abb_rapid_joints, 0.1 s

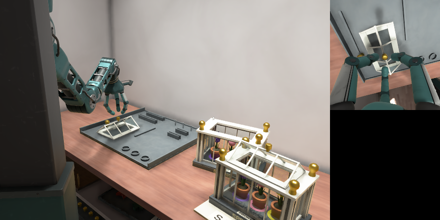R joints 17 37 79 5 -77 161, 604 -173 118, -4 -13 -99, -100 1 4, 34, tips 0 -25 152, 22 13 153, -22 13 152. Torso joints 706. Base. Camera -649 -270 573, 94 -10 -34, -10 -100 2
MoveAbsJ [17.2,36.8,78.6,4.8,-77.4,161.2], vmax, fine, tool0;
g_MoveTo 34.1;
Set_thumb [0.0,-25.4,151.9];
Set_index [21.9,12.7,152.5];
Set_middle [-21.9,12.7,152.1];
Set_torso [706.2];
Set_base [0.0,0.0,0.0];

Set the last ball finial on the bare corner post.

MoveAbsJ [12.8,38.7,70.9,5.1,-69.8,159.1], vmax, fine, tool0;
g_MoveTo 34.5;
Set_thumb [0.0,-25.8,151.9];
Set_index [21.9,12.9,152.5];
Set_middle [-21.7,12.7,152.1];
